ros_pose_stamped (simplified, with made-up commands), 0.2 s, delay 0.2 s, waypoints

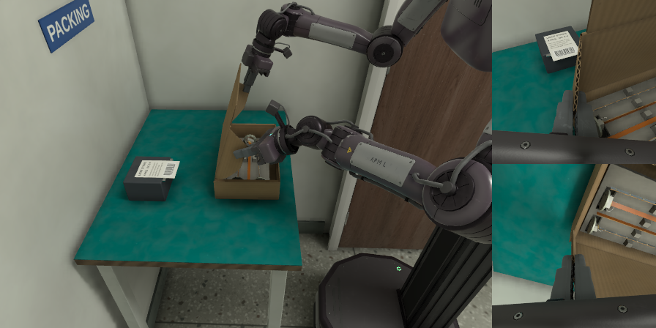R 585 -274 206, 36 9 -93, -51 85 -11, 2. L 552 35 178, 84 -19 -50, -28 -95 -12, 2. Base. Camera 425 685 685, 13 -76 -64, -99 -16 -1
right_pose: {position: {x: 0.5851, y: -0.2744, z: 0.2056}, orientation: {x: -0.270, y: 0.944, z: -0.006, w: 0.189}}
right_gripper: {position: 0.0020}
left_pose: {position: {x: 0.5515, y: 0.0352, z: 0.1775}, orientation: {x: 0.853, y: -0.153, z: 0.499, w: 0.021}}
left_gripper: {position: 0.0022}
base: {forward: 0.0000, left: 0.0000, turn_left: 0.000}

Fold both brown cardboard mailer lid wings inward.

right_pose: {position: {x: 0.5736, y: -0.2629, z: 0.2003}, orientation: {x: -0.117, y: 0.971, z: 0.008, w: 0.210}}
right_gripper: {position: 0.0001}
left_pose: {position: {x: 0.5432, y: 0.0189, z: 0.1719}, orientation: {x: 0.852, y: -0.007, z: 0.523, w: -0.018}}
left_gripper: {position: 0.0006}
